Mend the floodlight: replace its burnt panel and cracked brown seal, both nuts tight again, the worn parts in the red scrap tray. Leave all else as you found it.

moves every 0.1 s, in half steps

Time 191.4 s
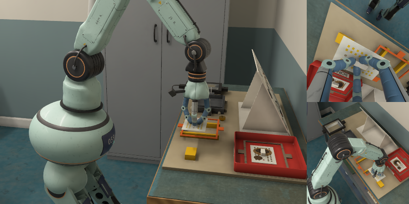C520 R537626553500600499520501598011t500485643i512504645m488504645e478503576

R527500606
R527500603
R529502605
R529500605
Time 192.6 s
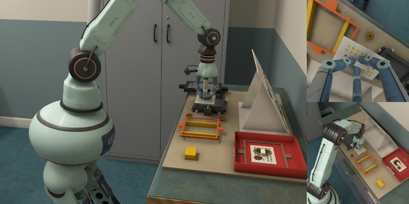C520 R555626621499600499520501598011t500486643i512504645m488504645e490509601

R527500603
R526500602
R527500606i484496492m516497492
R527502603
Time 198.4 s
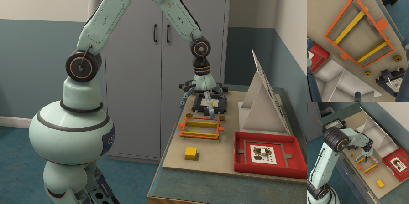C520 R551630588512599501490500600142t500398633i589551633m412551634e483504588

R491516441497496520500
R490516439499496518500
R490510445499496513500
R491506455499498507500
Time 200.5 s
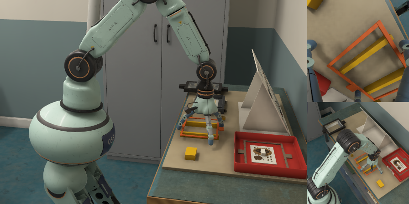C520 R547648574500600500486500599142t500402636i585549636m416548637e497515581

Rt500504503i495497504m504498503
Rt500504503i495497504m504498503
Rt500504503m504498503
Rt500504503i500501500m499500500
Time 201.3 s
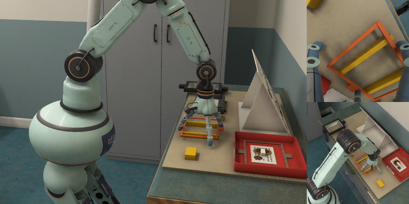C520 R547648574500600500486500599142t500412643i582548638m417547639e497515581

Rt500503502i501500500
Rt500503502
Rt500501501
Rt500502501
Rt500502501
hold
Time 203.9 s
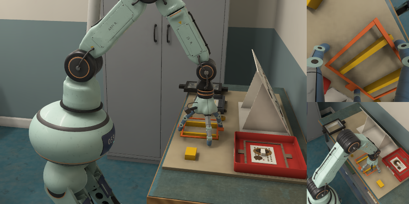C520 R547648574500600501486500599142t500422647i581543640m421542641e497515581

hold
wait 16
R500500500
R500490500
R500474500
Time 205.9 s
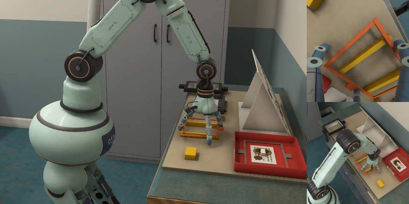C520 R547647574500600500486500599142t500422647i580543641m421542641e496514581

R500448500
R499428504
R504424524
R511434548501500501500
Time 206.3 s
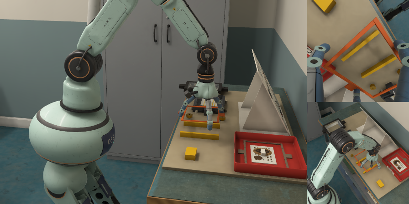C520 R548632578501600500486500599142t500422647i580543641m421542641e488508583

R519460575
R524488595
R527500603501500501500
R527500606504502501500
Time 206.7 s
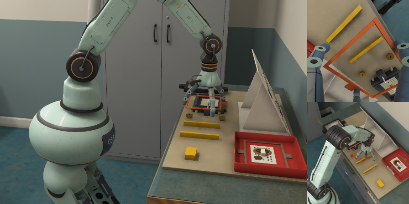C520 R553629598500600500487499599142t500422647i580543641m421542641e488507591

R527500603
R526500605
R524500603503500500500
R524500603
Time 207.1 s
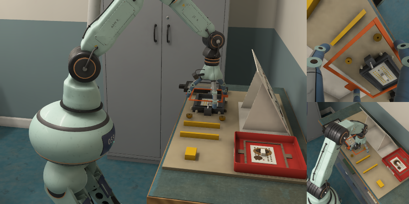C520 R559629621499600502488498599142t500422647i580543641m421542641e493511600

R526500605503500500500
R527500603
R526500602504500499500
R524506600
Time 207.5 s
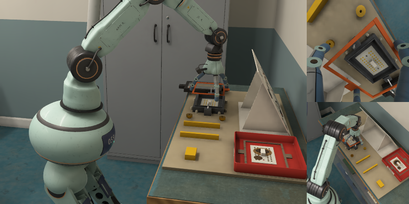C520 R564629643499600503488497599142t500422647i580543641m421542641e498518610

R517538568
R509570531
R504568510
R501544501
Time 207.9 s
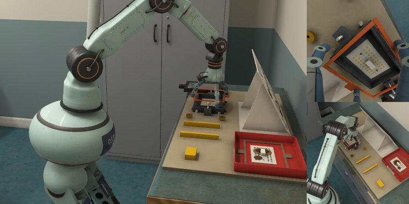C520 R566641650499600503488497599142t500422647i580543641m421542641e503526617

R499522499
hold
hold
hold
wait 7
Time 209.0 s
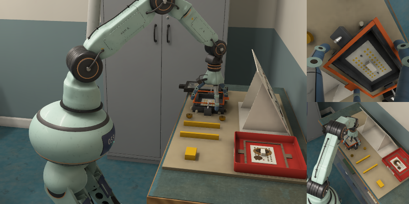C520 R566643650500600504488496599142t500422647i580543641m421542641e504527617

R501508501500502500500
R501516501500502497500
R501520501
R501516501
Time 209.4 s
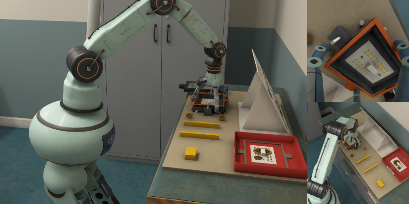C520 R566646650501600504488497599142t500422647i580543641m421542641e505528617

R501508501
R501504504
R500506503
R500508500
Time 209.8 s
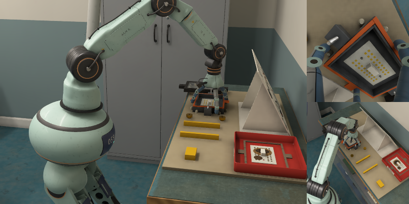C520 R566647651501600504488496599142t500422647i581542640m421541642e506529618

hold
hold
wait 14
Ri490498504m510498504
Rt500494498i494500503m505500502
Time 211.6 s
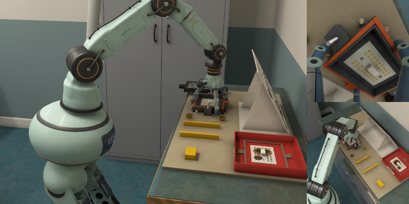C520 R566647651501600504488496599142t500422647i581543640m421541642e506530618

Rt500485492i501504498m498505497
Rt500480488i505507495m493508493
Rt500484490i505507494m492508493
Ri505505495m493507494
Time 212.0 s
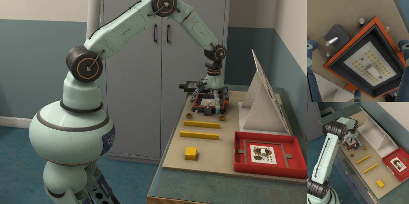C520 R566648651501600504488496599142t500401636i585549636m414548636e506530618

Ri502502498m497503498
Rm500501500
R500498500
R500484500
R500466500500502500500t500501501m499500500
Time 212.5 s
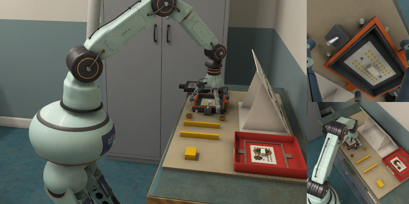C520 R567646651501600504488497599142t500400635i586550634m413550635e505529618

R499438501500506500500t500504502i496497503m504498502
R496418510500512500500t500502502i498499502m502499502
R489436542500534500500t500503502i497498503m503498502
R480468579500558503500t500499499i501501499m500499500
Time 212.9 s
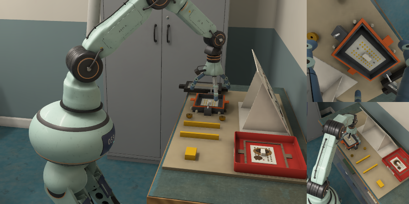C520 R565632655502600504502496600142t500402637i584549637m415549636e500523617

R476492598500574503500t500500499i501500500
R473502603500584503500
R473504603503588503500m500501500
R472506605503592503500
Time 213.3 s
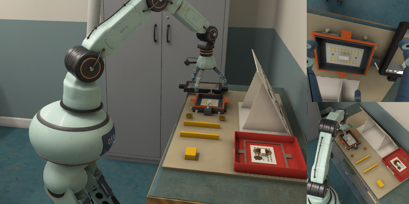C520 R560631676502600502558497581142t500402636i585549636m415548636e498527628

R472506605500594503500
R473506603500592503500
R472506605500588503500
R473504600500580503500
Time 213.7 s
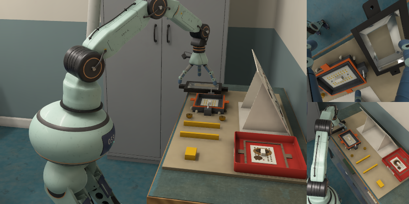C520 R554633699501600500597499526142t500403636i585549636m415549636e497536642

R476504598501570501500
R478504588501556501500
R483504565501536501500
R489504542501520501500
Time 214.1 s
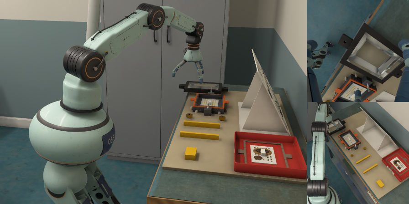C520 R549633717500600500599500484142t500403636i585549636m415549636e495549653

R496502518
R499500504501502499500
hold
hold
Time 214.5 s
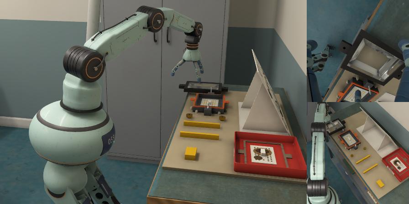C520 R549634720500600500598500480142t500403636i585549636m415549636e495550654

R501514501
R501532501
R501548499
R501556499500498500500
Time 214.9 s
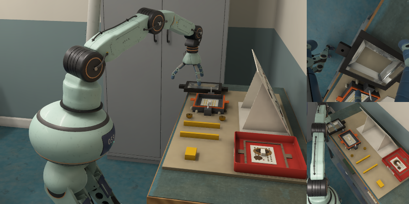C520 R549640720500600500598500480142t500403636i585549636m415549636e495553655

R500548500
R500532500
R500516500
hold
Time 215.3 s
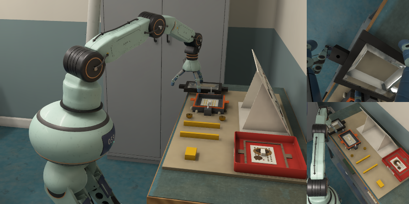C520 R549647720500600500598500481142t500403636i585549636m415549636e496557656

hold
R500500500t500502503i494497505m504497504
hold
Rt500504503i494497505m505497504
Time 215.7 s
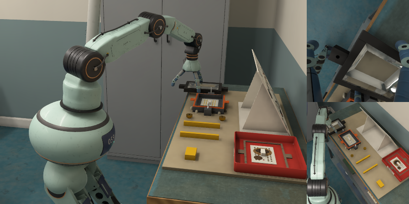C520 R549647720500600500598500481142t500404638i581547640m418547639e496557656

Rt500506504i493496504m505497504
Rt500506504i493496505m505497504
Ri497499501m501500500
Rt500504503i498499501
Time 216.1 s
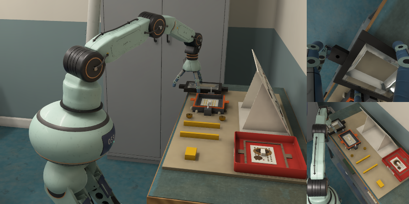C520 R549647720500600500598500481142t500410642i578545642m420546641e496557656

Rt500504502
Rt500504502
Rt500504502m500501500
hold
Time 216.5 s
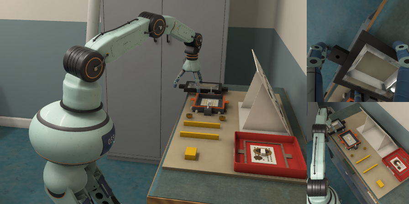C520 R549647720500600500598500481142t500415645i578545642m420547640e496557656

Rt500502501
hold
Rt500501501
hold
Rt500507502i485492507m514492507
Rt500524505i463479510m535480511
Rt500541504i441466505m557467507
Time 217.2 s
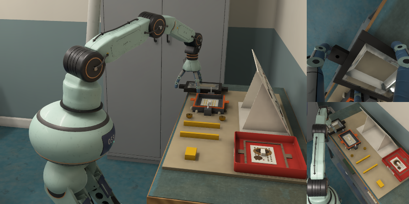C520 R549647720500600500598500481142t500426649i576541644m422543642e496557656

Rt500541500i434465499m563466502
Ri434471499m563471501
Rt500535499i434476498m564476500
R503502500499500499500i433477498m565477500
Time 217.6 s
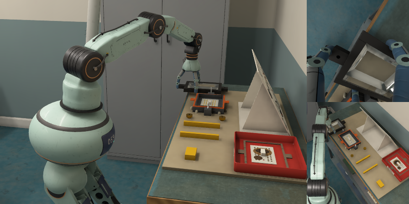C520 R548647720499600501598501481137t500433650i574532645m424534644e496557656

hold
Ri433478498
hold
Rt500533499m565478500
R504494499
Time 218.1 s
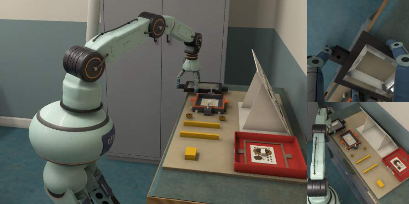C520 R548647720499600500598501481137t500434650i574532645m424534643e496557656

R504484499t500532499i432479497m565479500
R500466500
R497448500
R500424500t500530500i432479498m566479501
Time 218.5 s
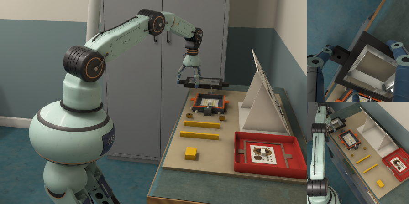C520 R549639720499600500598501481137t500434650i573533645m424535643e496554655

R500410494499496499500
R506416469500478497500t500529500m566480501
R511440441500460497500
R515468417499450499500
